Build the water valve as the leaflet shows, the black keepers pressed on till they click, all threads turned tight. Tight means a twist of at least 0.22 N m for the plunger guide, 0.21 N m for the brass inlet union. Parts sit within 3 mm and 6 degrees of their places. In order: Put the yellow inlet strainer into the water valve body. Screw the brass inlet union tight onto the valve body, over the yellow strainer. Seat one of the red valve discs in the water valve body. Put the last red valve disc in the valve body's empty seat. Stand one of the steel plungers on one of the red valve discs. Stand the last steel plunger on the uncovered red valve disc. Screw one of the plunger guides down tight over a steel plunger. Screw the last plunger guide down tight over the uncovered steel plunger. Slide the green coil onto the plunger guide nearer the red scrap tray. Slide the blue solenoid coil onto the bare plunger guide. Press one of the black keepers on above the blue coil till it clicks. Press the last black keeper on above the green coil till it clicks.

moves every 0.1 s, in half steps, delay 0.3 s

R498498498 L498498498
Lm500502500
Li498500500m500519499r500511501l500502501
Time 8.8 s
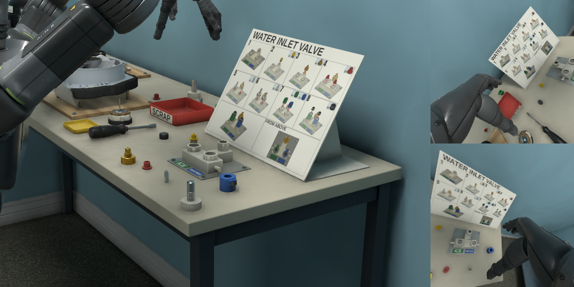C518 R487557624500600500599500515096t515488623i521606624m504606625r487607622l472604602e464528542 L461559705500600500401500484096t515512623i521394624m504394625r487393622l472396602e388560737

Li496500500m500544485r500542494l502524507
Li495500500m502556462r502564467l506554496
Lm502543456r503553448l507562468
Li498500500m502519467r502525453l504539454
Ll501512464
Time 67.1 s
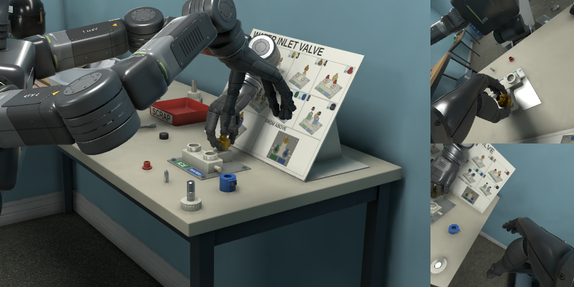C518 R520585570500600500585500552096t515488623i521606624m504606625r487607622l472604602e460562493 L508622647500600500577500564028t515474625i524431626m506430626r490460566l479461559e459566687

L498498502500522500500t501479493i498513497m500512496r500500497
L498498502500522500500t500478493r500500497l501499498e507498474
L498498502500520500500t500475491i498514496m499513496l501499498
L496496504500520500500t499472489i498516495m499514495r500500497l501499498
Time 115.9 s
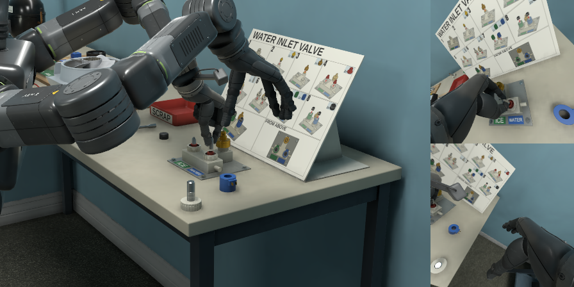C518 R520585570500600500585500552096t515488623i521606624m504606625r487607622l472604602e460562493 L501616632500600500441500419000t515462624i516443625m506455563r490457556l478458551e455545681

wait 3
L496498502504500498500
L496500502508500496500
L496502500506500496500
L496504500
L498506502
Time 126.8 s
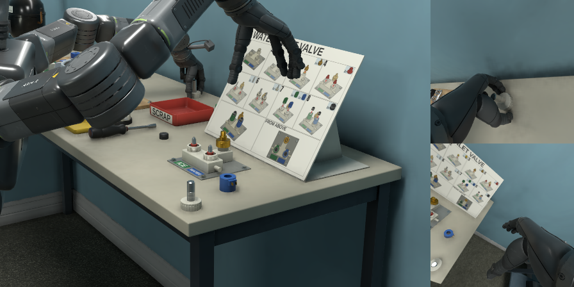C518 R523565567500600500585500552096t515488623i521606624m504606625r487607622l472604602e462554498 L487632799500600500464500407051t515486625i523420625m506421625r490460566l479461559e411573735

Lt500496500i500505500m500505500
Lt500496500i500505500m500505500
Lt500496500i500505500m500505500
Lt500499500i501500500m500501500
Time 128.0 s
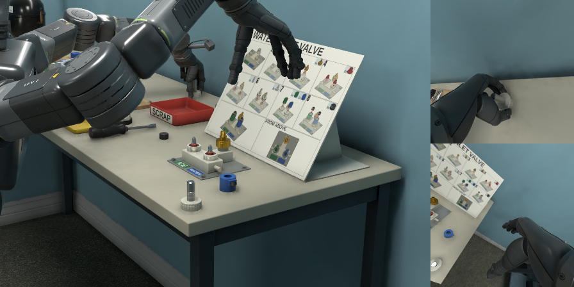C518 R523565567500600500585500552096t515488623i521606624m504606625r487607622l472604602e462554498 L487631799500600500464500407034t516478624i524428625m506429625r490460563l479461557e411573735

L500428410
L502436390r499499497l500500498
L503448382e474478501
L503456378
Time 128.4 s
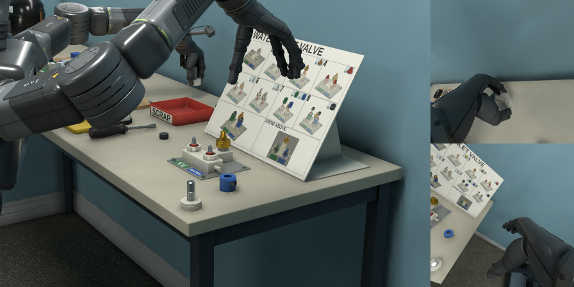C518 R523565567500600500585500552096t515488623i521606624m504606625r487607622l472604602e461554498 L487620792500600500464500407034t516478624i524428625m506429625r491460560l479460554e406569736

L503462376r500499499l500499499
L503468374
L503470370
L503474370r500499499l500499499e526470487
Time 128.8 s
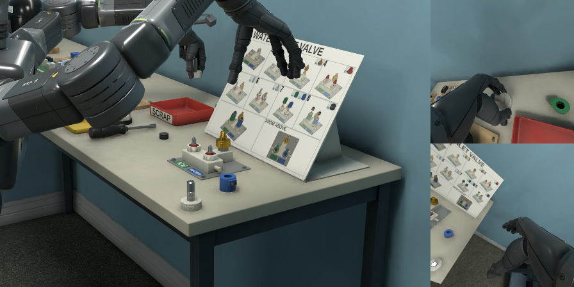C518 R523565567500600500585500552096t515488623i521606624m504606625r487607622l472604602e461554498 L488608765501600501464501407034t516478624i524428625m506429625r490459557l479460552e399565736

L503478372e534464483
L505480370e542462479
L505484370
L503486368498500502500
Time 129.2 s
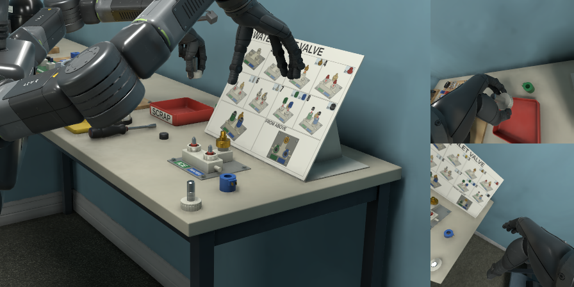C518 R523565567500600500585500552096t515488623i521606624m504606625r487607622l472604602e462554498 L489602739501600501464501407034t516478624i524428625m506429625r490458556l478459551e401561735

L503486370
L503490372e563460457
L503492374e565458449
L503496374e569460440
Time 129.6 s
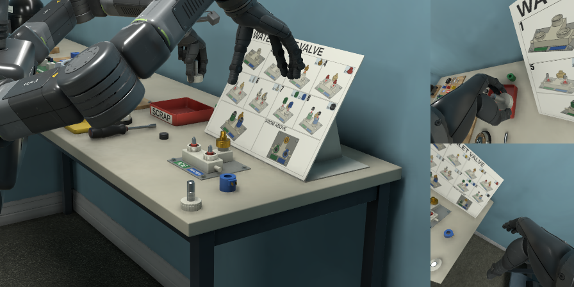C518 R523565567500600500585500552096t515488623i521606624m504606625r487607622l472604602e461554498 L490599712500600500464501407034t516478624i524428625m506429625r490458556l478458551e411554730

L503500370e570458430
L503504372e566452419
L501512374e566464413
L501522380e568484414
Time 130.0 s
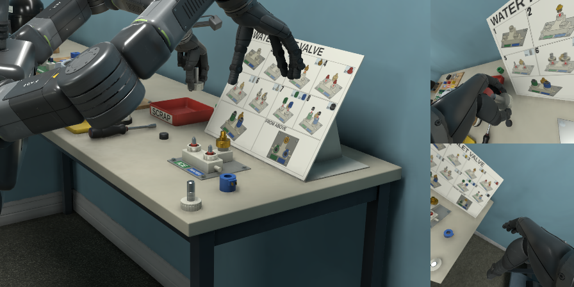C518 R523565567500600500585500552096t515488623i521606624m504606625r487607622l472604602e462554498 L491598685500600500464500407034t516478624i524428625m506429625r490458556l478458551e425546720

L503536384e568498414
L502544408
L499550440
L499544468
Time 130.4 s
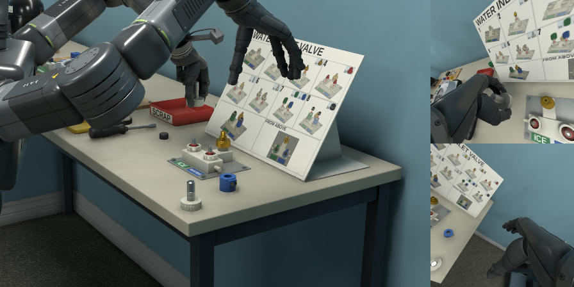C518 R523565566500600500585500552096t515488623i521606624m504606625r487607622l472604602e461554498 L491602658500600500464500407034t516478624i524428625m506429625r490458556l478458551e439538702

L498534488
L498518498
L498506502
L498500502t499484496r499499500
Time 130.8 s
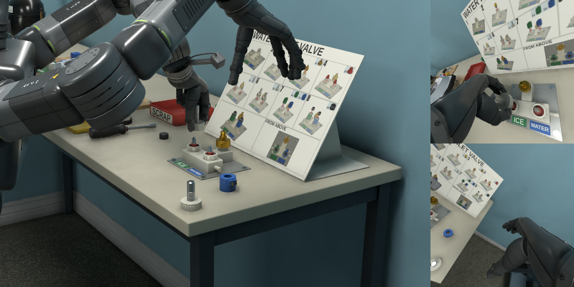C518 R523565566500600500585500552096t515488623i521606624m504606625r487607622l472604602e461554498 L492612646500600500464500407034t516478624i524428625m506429625r490458556l478458551e449541690

hold
hold
hold
hold
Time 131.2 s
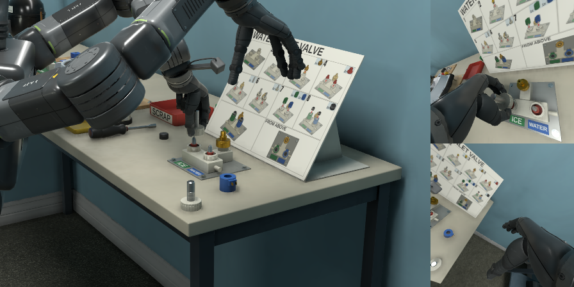C518 R523565566500600500585500552096t515488623i521606624m504606625r487607622l472604602e461554498 L492614646500600500464500407034t515478624i524428625m506429625r490458556l478458551e450542690

L496498504
L496500506t502483496
hold
L498498502
hold
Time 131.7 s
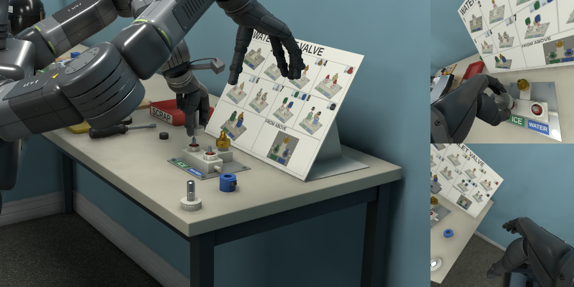C518 R523565566500600500585500552096t515488623i521606624m504606625r487607622l472604602e461554498 L492614646500600500464500407034t514478624i524429625m506429625r489457556l478458551e450543690

hold
L496500500
L494504498
L494516498
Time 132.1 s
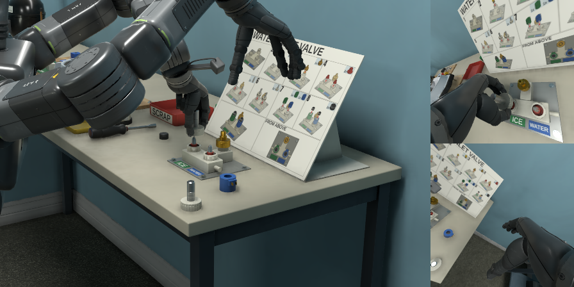C518 R523565566500600500585500552096t515488623i521606624m504606625r487607622l472604602e461554498 L492614647500600500464500407034t515478624i524429625m506429625r489457556l478458551e449543690

L496530500
L498532502
L498520502
L498512502
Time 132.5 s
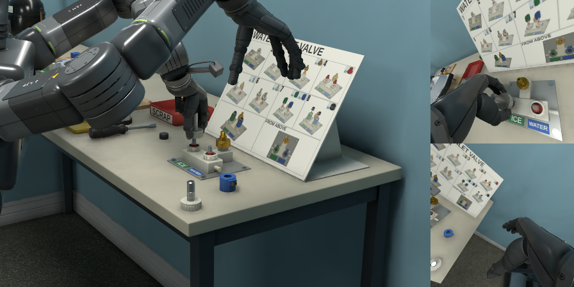C518 R523565566500600500585500552096t515488623i521606624m504606625r487607622l472604602e461554498 L491617646500600500464500407034t515478624i524429625m506429625r489457556l478458551e450543690

R496496502 L496508502
L496508500
L498510500
hold
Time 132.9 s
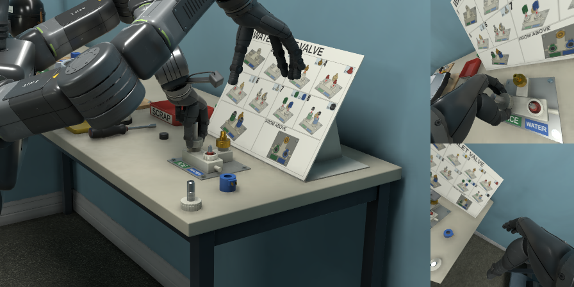C518 R523565566500600500585500552096t515488623i521606624m504606625r487607622l472604602e461554498 L491622646500600500464500407034t515478624i524429625m506429625r489457556l478458551e452546690

L498502502i499509498
hold
L498500500
hold
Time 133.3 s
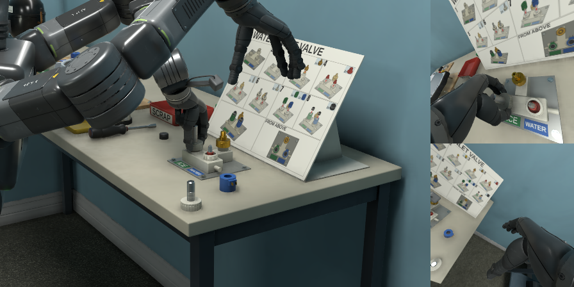C518 R523565567500600500585500552096t515488623i521606624m504606625r487607622l472604602e461554498 L491623646500600500464500407034t515478624i524429625m506429625r489457556l478458551e452547689

L498500500500506500500
L498500500500516500500e494494506
L498500500500532500500
L496500500498546500500
L496500500498570500500
L494500500498594500500e454500571
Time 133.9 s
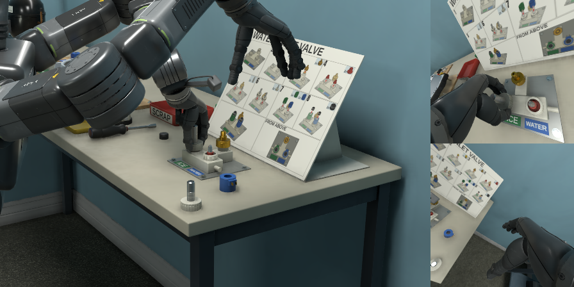C518 R523565566500600500585500552096t515488623i521606624m504606625r487607622l472604602e461554498 L491624646500600500460500409034t515478624i524429625m506429625r489457556l478458551e452547690

L494500500498610500500
L494500502500616500500e430520594
L494500502500614500500
L494500502500610500500e432526574
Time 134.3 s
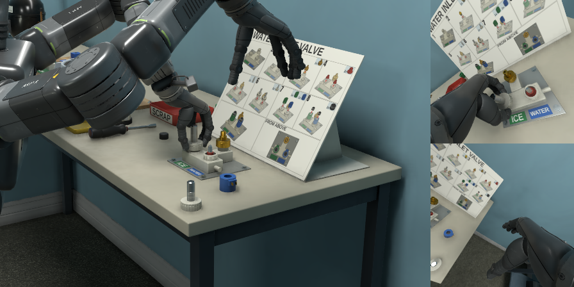C518 R523565566500600500585500552096t515488623i521606624m504606625r487607622l472604602e461554498 L491624646500600500422500438034t516478624i524429625m506429625r489457556l478458551e446546700

L494500502498598500500e445514549
L494500502498584500500t500485497
L496500502498574500500
L496500502498572500500e490536520
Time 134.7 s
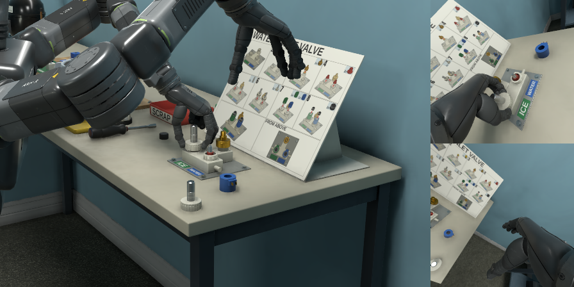C518 R523565567500600500585500552096t515488623i521606624m504606625r487607622l472604602e461554498 L491624647499600501401499514034t516477624i524428625m506429625r489457556l478458551e432551717

L498500502498570500500e501566524
L498500504500572500500e510586520
L498500504500578500500e522588508
L498500504500588500500e538578489
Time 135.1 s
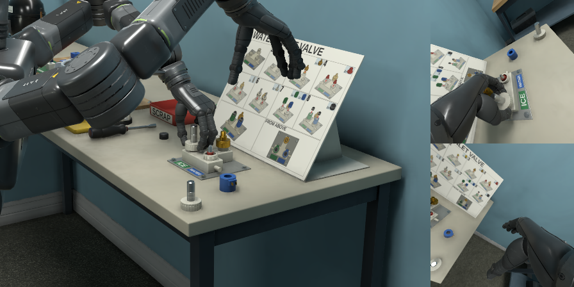C518 R523565566500600500585500552096t515488623i521606624m504606625r487607622l472604602e461554498 L491624647500600500424499565034t516477624i524428625m506428625r489457556l478458551e427555723

L498500506500600500500
L498500506500610502500
L500500504500614502500
L500500504500616500500
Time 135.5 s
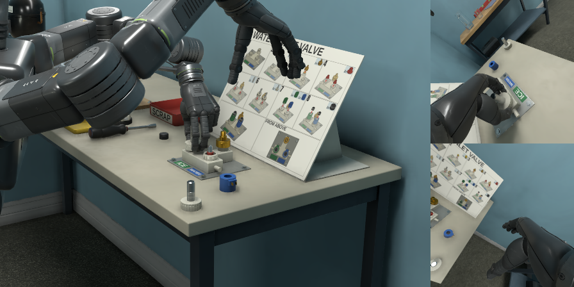C518 R523565567500600500585500552096t515488623i521606624m504606625r487607622l472604602e461554498 L491624647500600501470499595034t516477624i524428625m506429625r489457556l478458551e431571724

L500500504500616500500e572498418
L502498502500616500500e568486412
L502498502500618500500e560480411
L502500502502616500500e546458415
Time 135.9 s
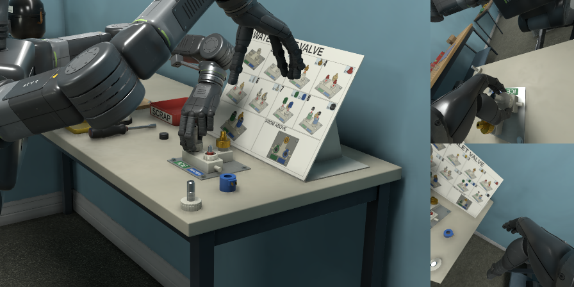C518 R523565566500600500585500552096t515488623i521606624m504606625r487607622l472604602e461554498 L491624647500600500539500592034t516477624i524428625m506428625r489457556l478458551e445578713

L502498500502616500500e534428415
L500498500502614500500e520418424
L498498502502616500500e509442446
L498498502502596500500
